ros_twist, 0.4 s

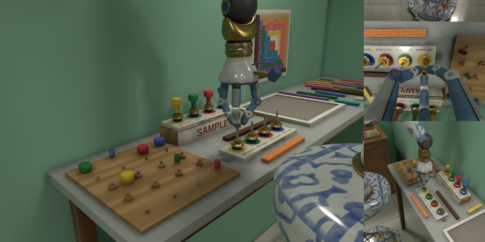R 421 -3 85, -1 -1 -100, 32 95 -1, 10, tips 0 -13 146, 11 6 147, -12 6 146. Base. Camera -80 468 314, 80 -51 -32, -54 -84 -4

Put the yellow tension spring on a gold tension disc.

twist: {linear: {x: 0.001, y: 0.000, z: -0.008}, angular: {x: 0.00, y: 0.00, z: 0.00}}
gripper: {position: 0.000}
thumb: {thumb_x: 0.000, thumb_y: 0.000, thumb_z: 0.000}
index: {index_x: 0.000, index_y: 0.000, index_z: 0.000}
middle: {middle_x: 0.000, middle_y: 0.000, middle_z: 0.000}
cmd_vel: {linear: {x: 0.000, y: 0.000}, angular: {z: 0.000}}
